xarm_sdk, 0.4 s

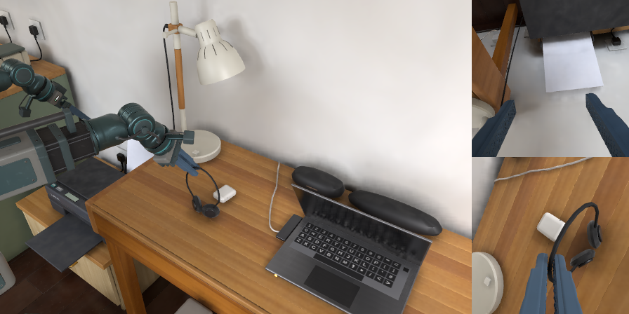R 609 -340 143, 54 -14 -83, -82 -32 -48, 6. L 609 138 145, 57 -3 -82, 5 100 0, 80. Camera 18 -905 773, 65 48 -59, 58 -81 -1
right.set_servo_cartesian([608.7, -340.2, 142.7, -149.9, -16.7, -78.2])
right.set_gripper_position(67)
left.set_servo_cartesian([609.1, 137.8, 144.9, -179.9, 35.0, 177.0])
left.set_gripper_position(850)

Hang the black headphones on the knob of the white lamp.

right.set_servo_cartesian([609.0, -339.5, 147.8, -149.9, -16.7, -78.2])
right.set_gripper_position(0)
left.set_servo_cartesian([609.4, 138.4, 150.3, -179.9, 35.0, 177.0])
